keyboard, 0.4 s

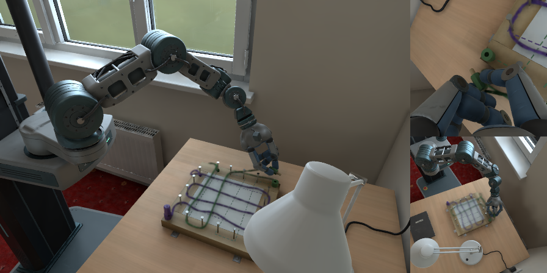R 217 609 693, 49 77 -41, -59 64 50, 0, tips 0 21 128, 16 0 157, 0 -19 96, -15 0 156. Base. Camera 665, 0 57 82, 100 0 0

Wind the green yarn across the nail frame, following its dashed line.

> a31 r31 s18
